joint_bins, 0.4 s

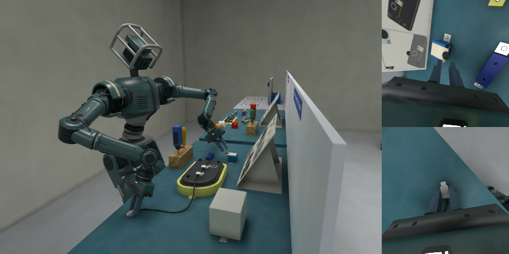R joints 65 62 -91 96 -119 89 147, 404 -424 15, -13 -39 -91, -95 30 0, 19. L joints 78 51 -107 119 -147 72 7, 472 219 67, 56 12 -82, -80 -18 -57, 19. Torso joints 416. Base. Camera 1015 -925 524, -54 80 -25, 83 55 -4

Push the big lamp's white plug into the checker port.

129 129 129 129 129 130 128 0 128 128 128 128 128 128 128 44 128 128 128 128
